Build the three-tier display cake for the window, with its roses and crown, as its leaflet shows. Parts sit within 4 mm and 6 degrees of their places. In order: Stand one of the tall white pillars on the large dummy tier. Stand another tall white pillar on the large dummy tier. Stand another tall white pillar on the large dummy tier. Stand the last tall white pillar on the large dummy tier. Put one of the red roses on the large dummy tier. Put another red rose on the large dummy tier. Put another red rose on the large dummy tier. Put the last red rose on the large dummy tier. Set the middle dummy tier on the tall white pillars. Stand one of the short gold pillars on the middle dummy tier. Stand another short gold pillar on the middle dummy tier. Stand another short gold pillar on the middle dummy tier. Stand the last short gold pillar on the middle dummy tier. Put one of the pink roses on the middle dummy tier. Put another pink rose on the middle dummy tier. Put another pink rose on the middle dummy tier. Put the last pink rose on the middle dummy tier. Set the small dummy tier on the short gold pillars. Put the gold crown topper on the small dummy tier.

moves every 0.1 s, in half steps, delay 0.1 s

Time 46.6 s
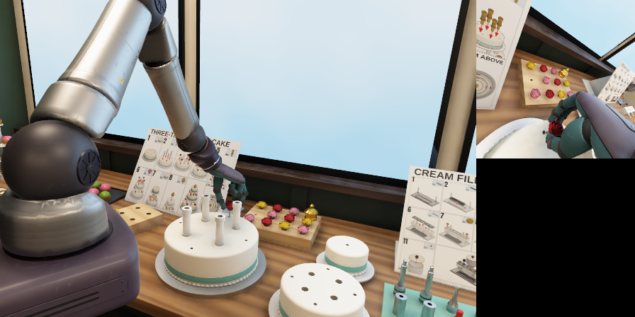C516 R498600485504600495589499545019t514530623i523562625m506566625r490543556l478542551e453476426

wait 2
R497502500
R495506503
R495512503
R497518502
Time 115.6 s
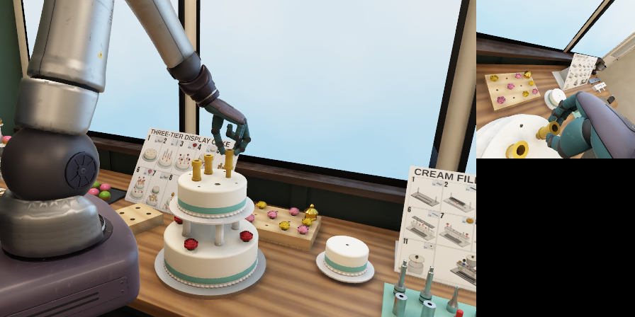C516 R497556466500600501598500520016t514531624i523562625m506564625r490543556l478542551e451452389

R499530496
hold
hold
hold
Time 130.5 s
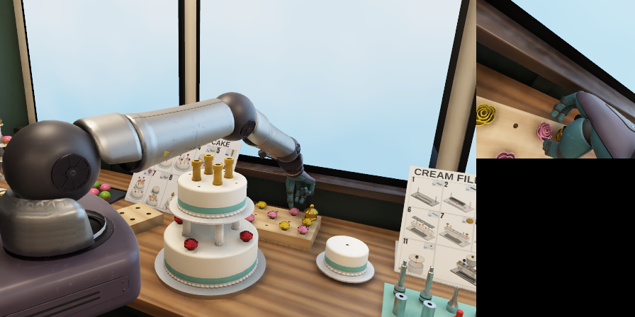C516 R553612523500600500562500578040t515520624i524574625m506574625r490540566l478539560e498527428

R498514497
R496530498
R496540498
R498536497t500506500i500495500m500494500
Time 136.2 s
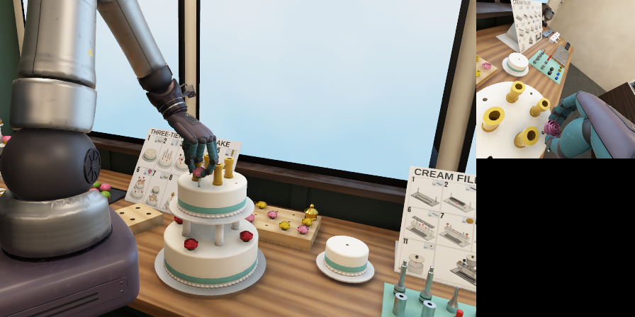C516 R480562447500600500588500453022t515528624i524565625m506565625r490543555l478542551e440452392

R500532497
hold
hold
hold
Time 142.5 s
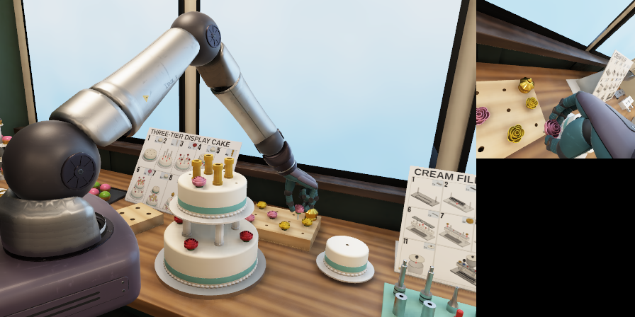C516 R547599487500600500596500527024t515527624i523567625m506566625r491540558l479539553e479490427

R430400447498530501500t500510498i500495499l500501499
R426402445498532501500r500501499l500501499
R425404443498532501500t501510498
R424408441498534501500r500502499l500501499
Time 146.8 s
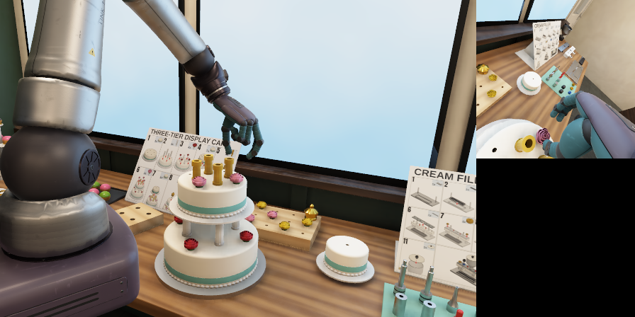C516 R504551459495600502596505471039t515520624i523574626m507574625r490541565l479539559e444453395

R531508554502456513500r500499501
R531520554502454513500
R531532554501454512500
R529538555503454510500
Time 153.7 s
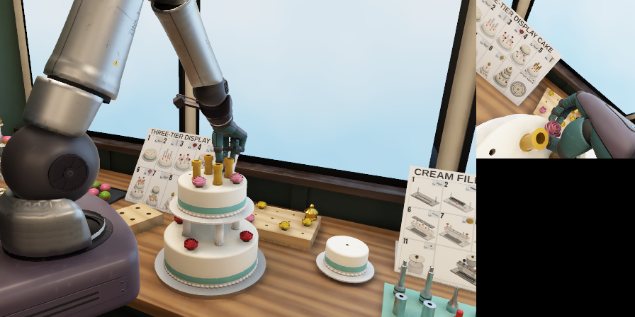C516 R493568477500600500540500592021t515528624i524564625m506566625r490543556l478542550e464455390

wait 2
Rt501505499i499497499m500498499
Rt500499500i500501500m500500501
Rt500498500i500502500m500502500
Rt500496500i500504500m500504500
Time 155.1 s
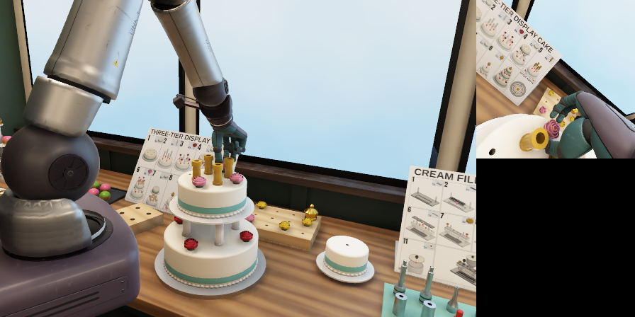C516 R493566477500600500540500592034t515522624i524572625m506571625r490541563l479539557e464455389

R510426515500480500500r500500502l500500502
R517446524500468500500r500500501
R523480533500460500500
R528506539501454502500
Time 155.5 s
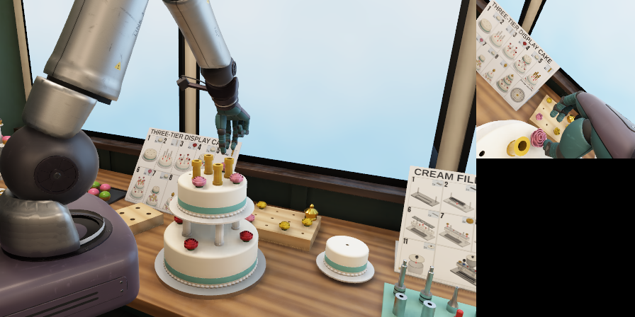C516 R495556480500600500528500596039t515520624i524574625m506574625r490540566l479539559e469454382

R529528541501452502500
R529544541501452502500
R528556539501452502500
R528566539502452499500
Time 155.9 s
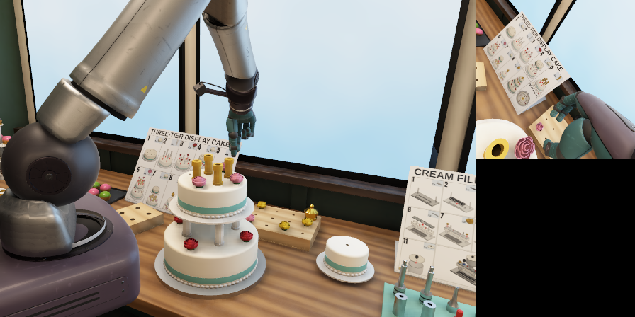C516 R500561488500600499500501600039t515520624i524574625m506574625r490540566l479539559e488465383

R528574539502452499500e604620529
R526578540502450499500e592628535
R528584539500450500500
R529590541500452500500
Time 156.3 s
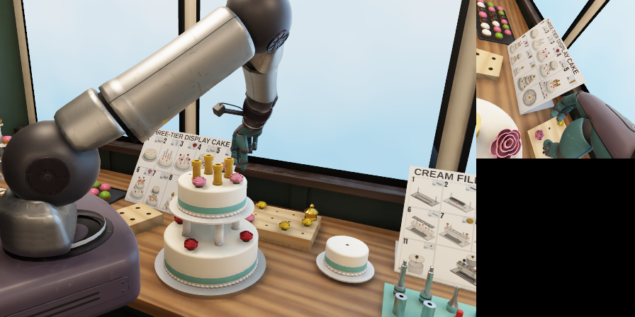C516 R505573495500600500471500596039t515520624i524574625m506574625r490540566l479539559e506484388

R526598540500452500500
R526606540500452500500
R526612540503452500500
R527622537503454500500
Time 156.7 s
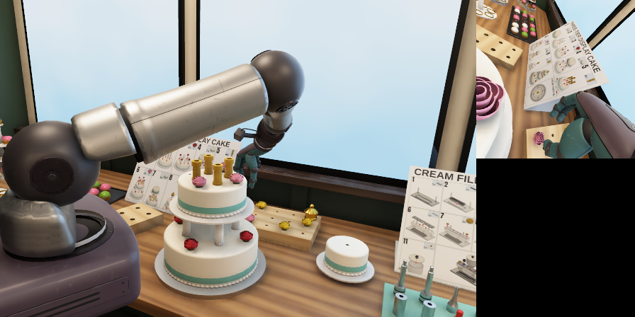C516 R511593504500600499442500581039t515520624i524574625m506574625r490540566l479539559e515513401

R521618529502462499500
R513600518500474500500
R507568510499486498500
R504536502
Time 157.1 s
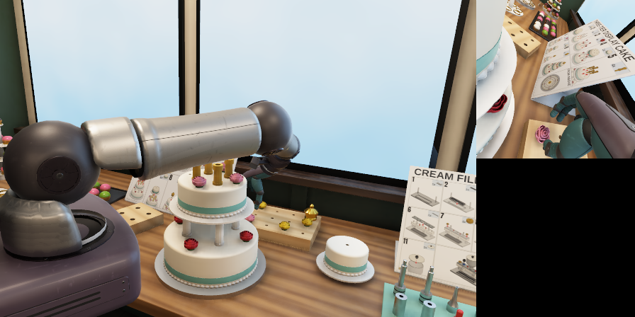C516 R514610508499600500428500570039t515520624i524574625m506574625r490540566l479539559e513529410

R502512499502498499500
hold
hold
R500498497500500500500
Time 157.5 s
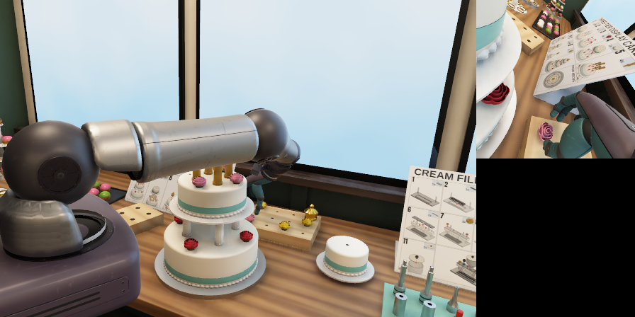C516 R514613508500600500427500569039t515520624i524574625m506574625r490540566l479539559e512533412

hold
hold
R499514498
R499528498
R499536498
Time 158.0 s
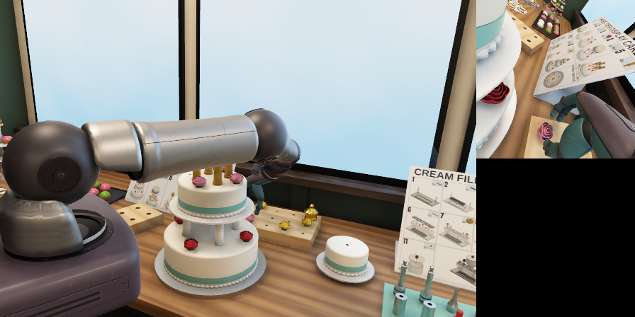C516 R514613508500600500427500569039t515520624i524574625m506574625r490540566l479539559e512533412

R499532498t500505500i500495500m500495500
R499522498t500502500i499500500m500499500
Rt501506500i499498500m500498500r500500499l500500499
Rt500503500i500496500m500496500r500500501l501500500
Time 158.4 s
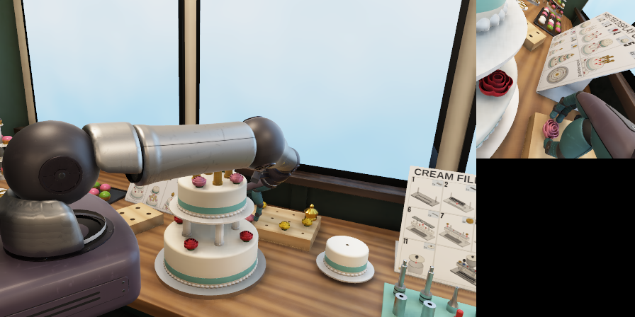C516 R514620508500600500427500569034t515523624i524572625m506572625r490540566l479539559e511537413

R499498496i500496500r500500501
R499498496t500503500i500496500m500496500l500500501
Rt500499500i500501500
Rt500503500i500499500m500499500r500500499l500500499
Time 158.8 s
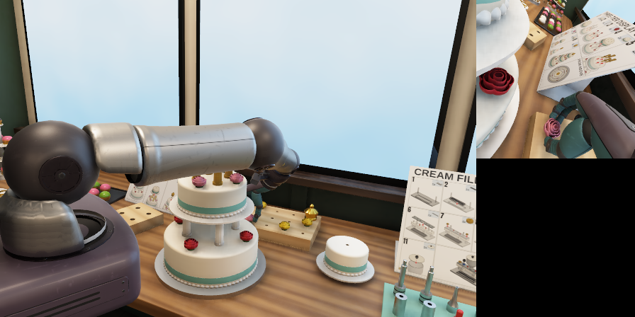C516 R514620508500600500427500569028t515525624i524569625m506568625r490540566l479539559e511537413

Rt501508498i500497499m500498499r500500497l500500497
R499484498l501500497
R499460498t500505499r500500497l501500497
R490428497500498500500m500497499r500500497
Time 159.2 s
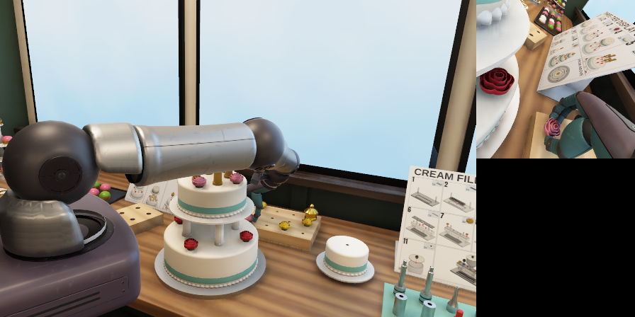C516 R514620508500600500427500569026t515527624i524569625m506568625r490540564l479539557e511537413

R473404497500496500500t500505499r500500497l500500498e508442484
R450392496500492500500t500506499i499496500m500497499r500500497l500500498
R432390494500490500500t500507499r500500497l500501498
R420392491500486500500m500496499l500501498
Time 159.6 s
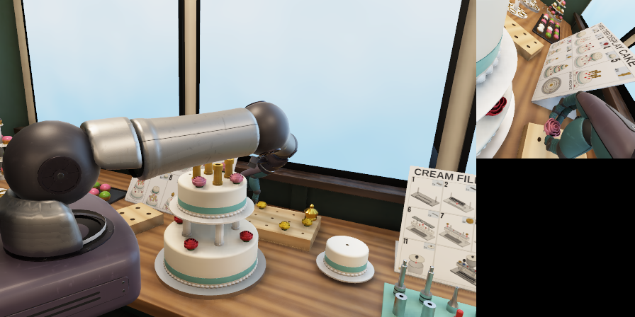C516 R511606508500600500426500567026t515527624i524568625m506567625r490540560l479540555e512528411

R414394486500484500500t501507499i500495499r500501498l500501498
R413398478500484500500t501508498m500495499r500501498l500501498
R416400469500482500500i500495499
R417400459501482502500t501509498r499501499l500501499
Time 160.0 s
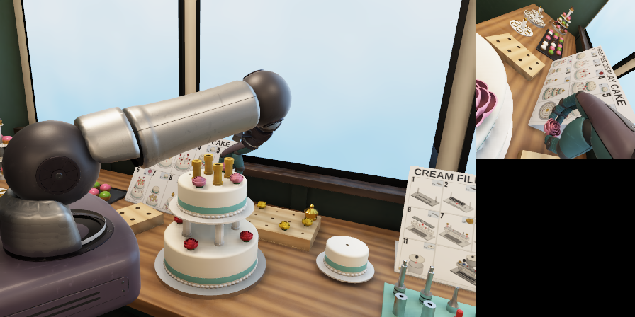C516 R496588507501600500420501560024t515528624i524567625m507566625r490541558l478541552e511513408

R420402449500480503500i499495499m499495499
R426404435498480501500t500509498r500501499e497438455
R434408424498478501500t500510498i499495499r500502499
R442416411500478500500t501511497m500495498
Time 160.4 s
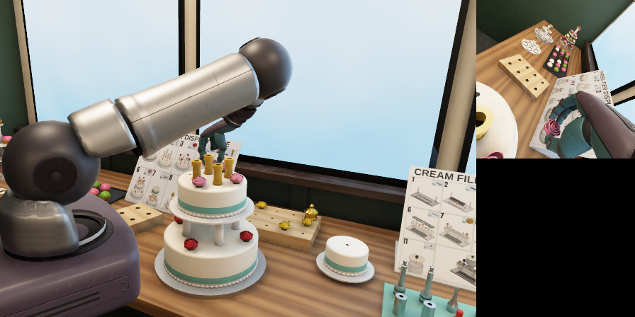C516 R483571499500600500414500551023t515528624i524566625m506566625r490542557l478542551e510501402

R451424400500478500500i499494498
R463442389500478500500m500494498
R474466384498480501500
R484496396498482501500
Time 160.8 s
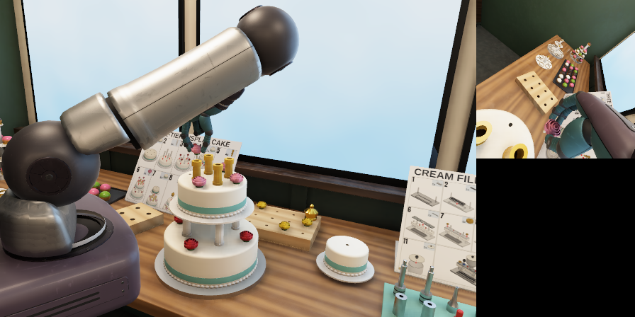C516 R473557481501600500408501538021t515529624i523566625m506565625r490543556l478542551e510489385

R492524427498488501500
R497532458
R497524482
hold
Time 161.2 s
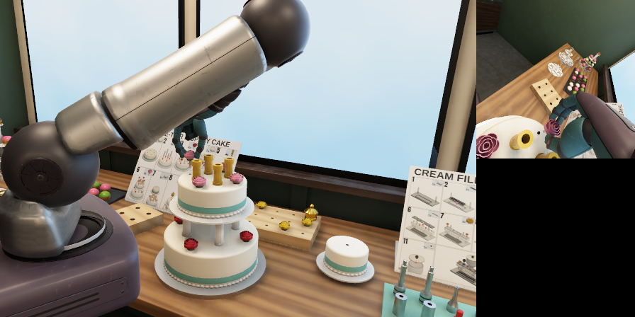C516 R471559470501600500405501532021t515529624i523565625m506565625r490543556l478542551e512488379

hold
R500500497t500510497i500495499
hold
R500500497
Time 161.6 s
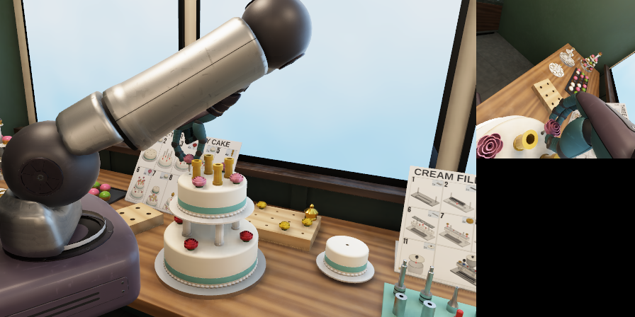C516 R471561469500600500405500532021t515529624i524565625m506565625r490543556l478542551e512489379

R502504499
R503510498
R503518498
R500522497
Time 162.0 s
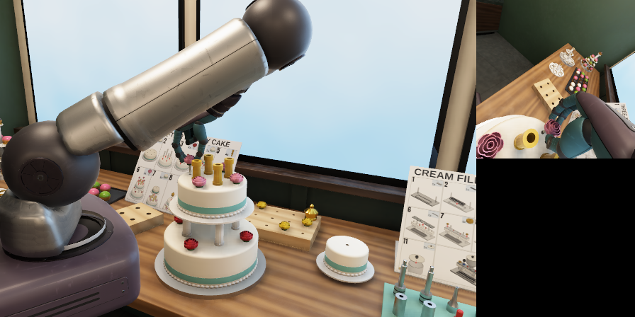C516 R472562469500600500405500532021t515529624i524565625m506565625r490543556l478542551e512489379

R500528497
R499532498
R500524497
hold
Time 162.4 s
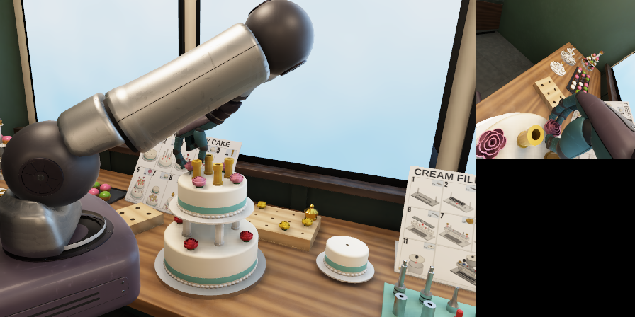C516 R472566469500600500405500532021t515529624i524565625m506565625r490543556l478542551e513491380

hold
hold
Rt500507499i499497500m500496499
Rt500502500i500499500m500499500
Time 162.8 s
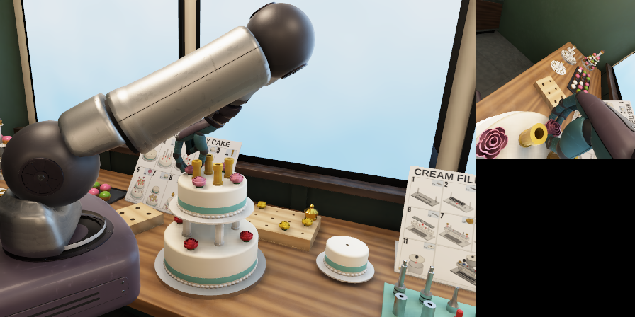C516 R472568469500600500405500532021t515529624i524565625m506565625r490543556l478542551e514492380

Rt500499500i500501500m500501500
Rt500497500i500503500m500503500
Rt500496500i500504500m500504500
hold
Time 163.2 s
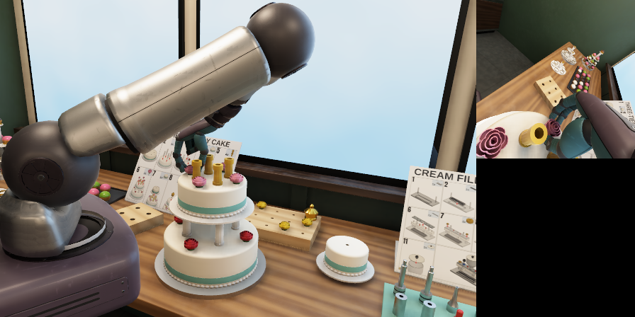C516 R472568469500600500405500532026t515526624i524568625m506567625r490543556l478542551e514492380

Ri500502500m500503500r500499501l500499501
Rt500498500r500499502l500500503
Ri500501500m500502500r500498506l501498505
Ri500501500r500499504l500499503
R498496497t500499500r500499506l501498504
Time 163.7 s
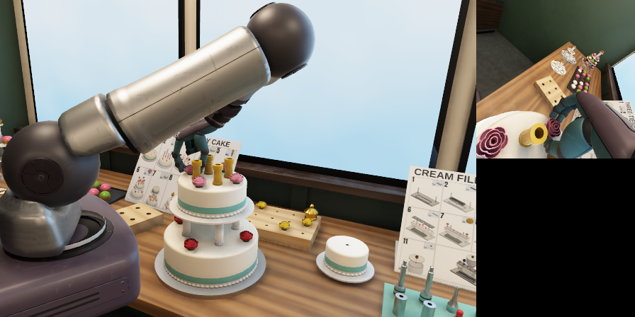C516 R472568469500600500405500532033t515523624i524571625m506571625r490542559l478541554e514492380

R498482497r500499505l501499504
R500462497t500493500i500506500m500506500r500499503l501499503
R510430497500504500500t500482500i500518500m500518500r500500502l500500502
R524404495500512500500t500478500i500521500m500521500e485466469
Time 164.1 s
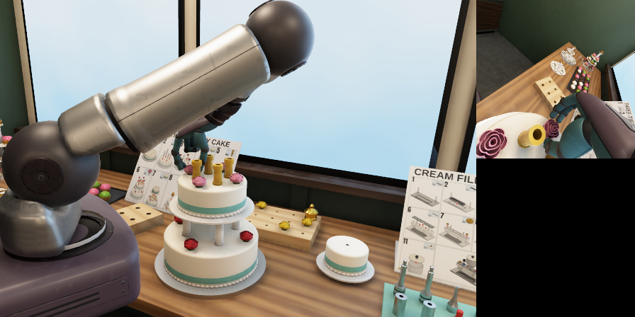C516 R472564469500600500405500532042t515519624i524575626m506576625r490540565l479539559e513490379

R549406492500524500500
R572426491499536498500
R588460489499544498500i500502500
R593486490499548498500
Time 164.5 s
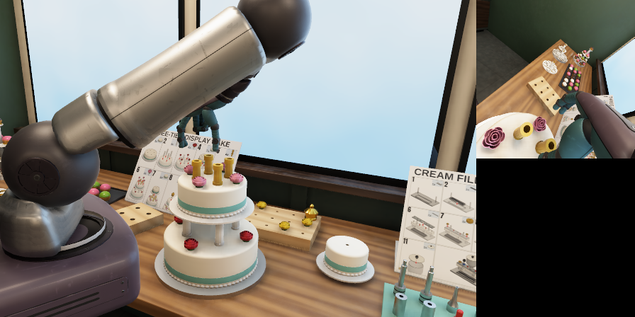C516 R479551468501600499410501543079t515500624i524593626m506594625r490540566l478539560e511485373

R593508490499548498500
R593520490498548497500
R593528490498548497500
R595536489498548497500
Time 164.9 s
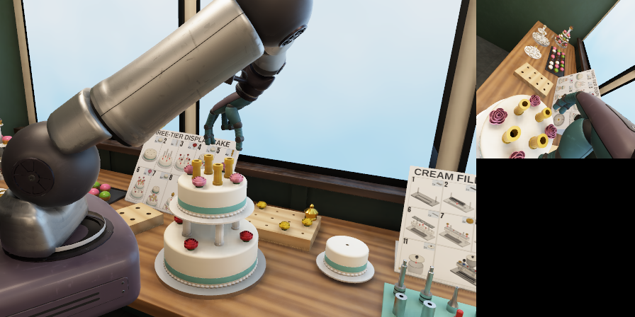C516 R495551467501600498425502566080t515499624i524594626m506594625r490540566l478539560e509482366

R596542490498548497500
R595546491499548498500
R595550491499548498500
R593554490499548498500
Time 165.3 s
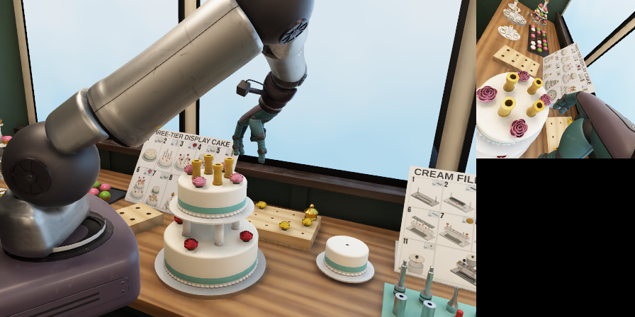C516 R512557465501600496447504585080t515499624i524594626m506594625r490540566l478539560e509482363

R593556490498548497500
R593558490498548497500
R595560491498548497500
R593564490499546498500
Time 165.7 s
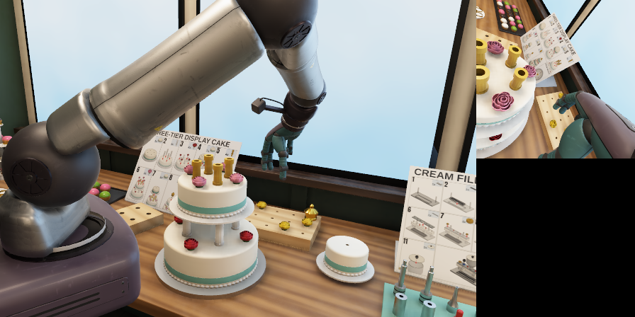C516 R528567464501600494474506596080t515499624i524594626m506594625r490540566l478539560e510483363

R595566491499548498500
R593570490497548500500
R595570491496548498500
R593574490496548498500
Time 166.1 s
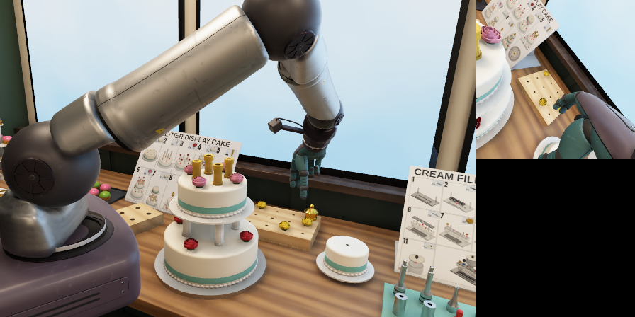C516 R545579462499600493502507600080t515499624i524594626m506594625r490540566l478539560e512487367

R595576491499548498500
R593578490499548498500
R593580490497548500500
R592582491497546500500
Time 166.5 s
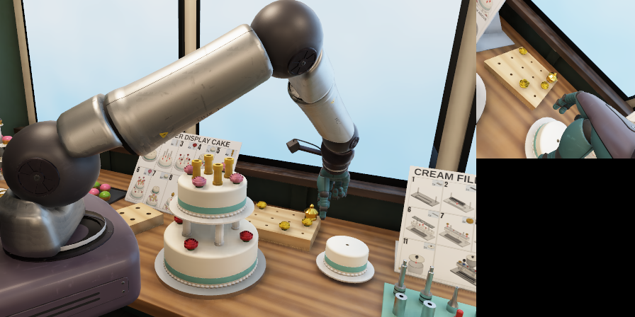C516 R561592461496600492530509595080t515499624i524594626m506594625r490540566l478539560e515493375

R576576493497538500500
R555562495499528498500
R529538496499516498500
hold
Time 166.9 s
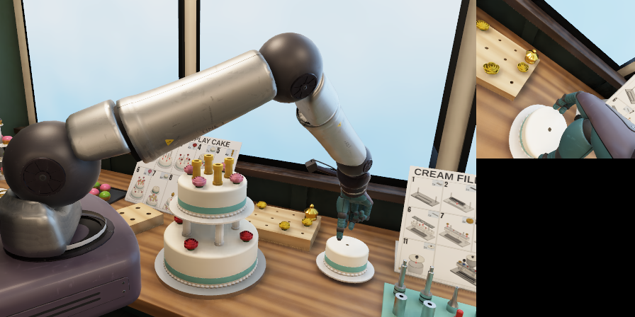C516 R575605460494599491552511585080t515499624i524594626m506594625r490540566l478539560e518502383

hold
R499500498
hold
hold
Rt500499500i500502499
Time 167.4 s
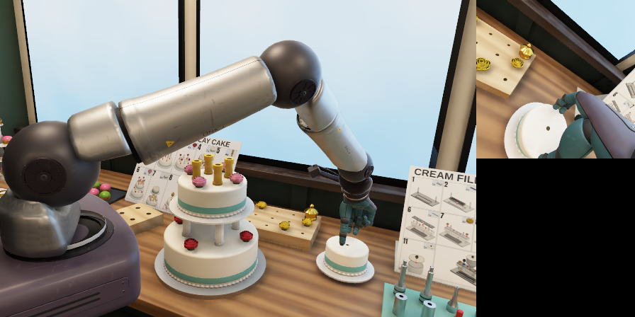C516 R577608459494599491554511583080t515499624i524594626m506594625r490540566l478539560e518504385

Rt500491499i499512496m500507498r500499505l501500501
Rt500479494i498524490m499518494r498509529l501500515
Rt500472487i497526487m498527489r495543547l497520540
Rt500475485i498522487m498525488r494577535l492562538
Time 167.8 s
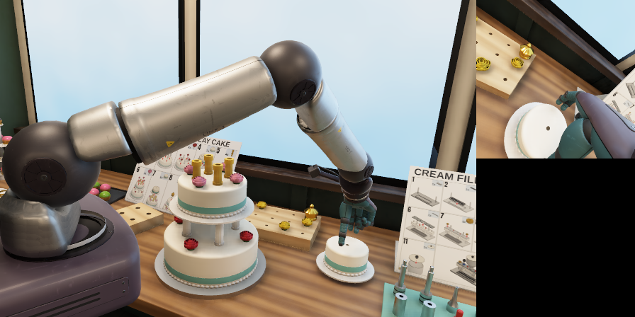C516 R577608459494599491554511583096t515483621i523612619m506607621r490543587l480538570e518504385

Rt499486489i499513491m499515491r497575508l489583507
Rt500494493m500509493r502546491l494559487
Ri500502498m500505496l499527481
Rr502508496l500509491
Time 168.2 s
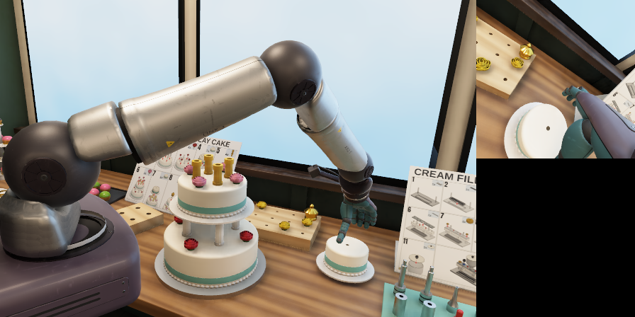C516 R577608459494599491554511583096t514464607i521629608m504628609r486625608l469619590e518504385

R499508498t500504505i500494505m500496504r501498503l502498502
R496526498i500495505r500497503
R495544496t500505504i500495504m500495504r500495504
R495552496t500504502i500499500m500499500r500497503
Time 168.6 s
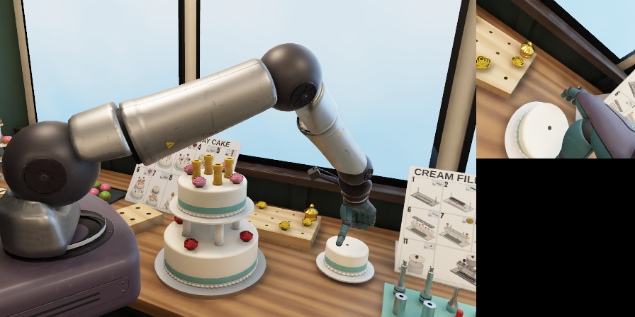C516 R576612459494599491554511583096t515468611i521624612m504625613r487625609l471618591e519506385

R498552497t500504502i500497501m500499500
R499548498t500500501i500498502m500498503
R499536498t500501500i500499501m500499501
R499520498t500507504i500496502m500497501
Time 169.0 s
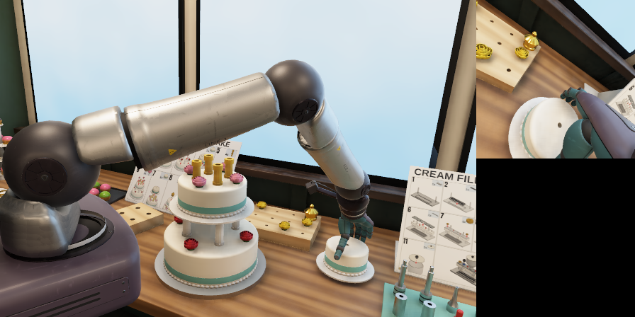C516 R576619459494599491554511583096t515471613i521622613m504624614r487623611l471618592e520510386

Rt500501500i500499500m500499500
Rt500505503i500497502m500498501
Rt500501501i500493506m500491507r500489508l501489509
Rt500507505i500491507m500490508r500487508l501488509
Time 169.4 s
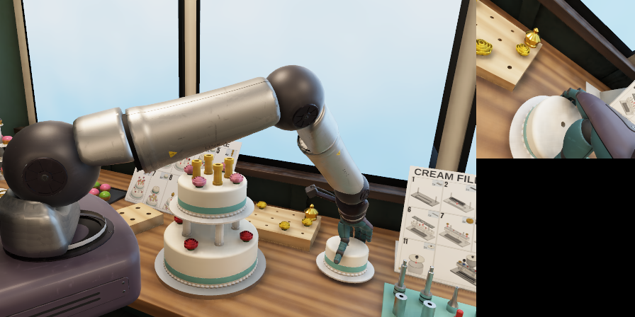C516 R576621459494599491554511583096t515476616i521618616m504620616r487620614l472615594e521512387

Rt500507505i500496503m500489508r500487508l500489508
Rt500505503i500505496m500488505r500487504l500493505
Rt501495496m500488503r500495502l499496502
Rt501500498i500493503m500500499r500500501l499503499
